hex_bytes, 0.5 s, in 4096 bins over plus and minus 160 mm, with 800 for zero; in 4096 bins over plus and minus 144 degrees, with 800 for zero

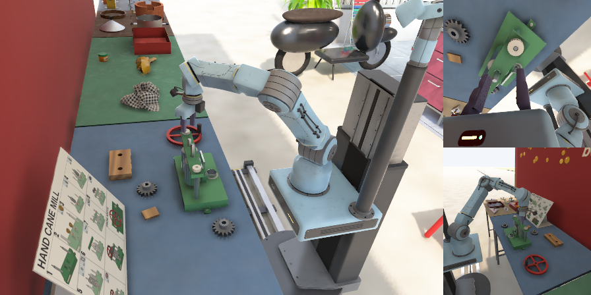R -76 640 1084, -3 100 2, 48 0 88, 46. Base. Camera 1650, 3 57 82, 100 -5 0

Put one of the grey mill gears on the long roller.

42A4A46E08288656655DD800800800
